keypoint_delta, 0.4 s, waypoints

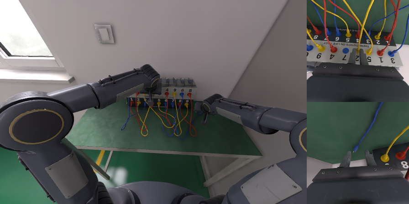R 310 491 463, 17 82 54, -95 -1 31, 42. L -11 369 490, 3 82 57, -100 0 6, 11. Base. Camera 1334, 0 66 75, 100 0 0

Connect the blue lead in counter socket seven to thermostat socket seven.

R504527518502500500503500501 L500522522512499501491498503 B500500500
